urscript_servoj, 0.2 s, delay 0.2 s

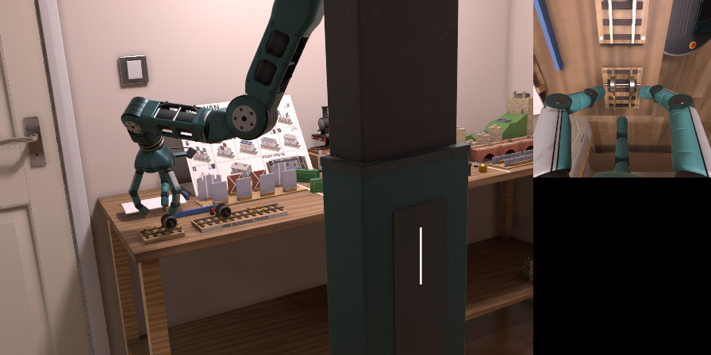R joints -42 20 79 -39 -88 -106, 448 237 76, 0 0 -100, -83 56 0, 57, tips 0 -37 152, 32 18 153, -32 18 152. Torso joints 774. Base. Camera -787 611 436, 85 -46 -24, -49 -87 -7
servoj([-0.7295, 0.3557, 1.3742, -0.6736, -1.5397, -1.8578])
rq_move(156)
set_thumb([0.000, -0.037, 0.152])
set_index([0.032, 0.018, 0.153])
set_middle([-0.032, 0.018, 0.152])
set_torso([0.774])
set_base([0.000, 0.000, 0.0000])

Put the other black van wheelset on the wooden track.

servoj([-0.7284, 0.3549, 1.3104, -0.6743, -1.4872, -1.8177])
set_middle([-0.031, 0.018, 0.152])
